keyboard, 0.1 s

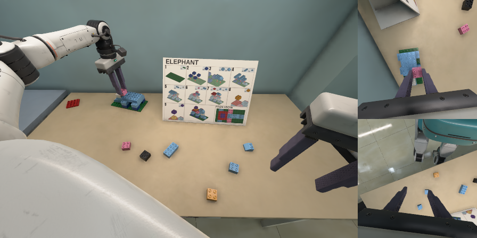R 243 270 102, 0 100 0, -87 0 50, 70. L -294 383 570, 1 100 -1, -28 -1 -96, 30. Base. Head 30 47. Camera 503, 0 73 69, 100 0 0

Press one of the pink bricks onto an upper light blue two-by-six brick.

L> a1 f5 x30
